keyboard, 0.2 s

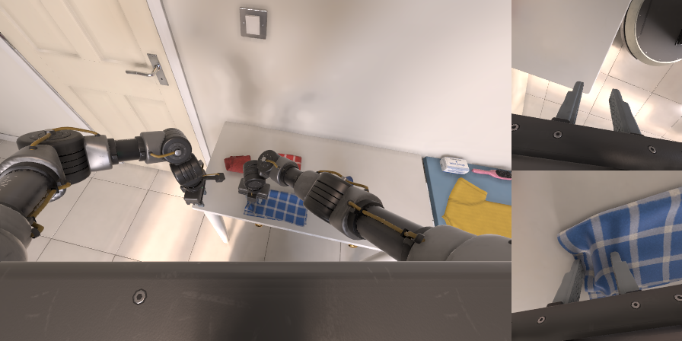R -6 849 357, 0 100 0, 97 0 -25, 39. L -194 751 318, 0 100 0, -6 0 -100, 38. Base. Head 0 60. Camera 1623, 0 87 50, 100 0 0

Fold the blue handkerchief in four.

-
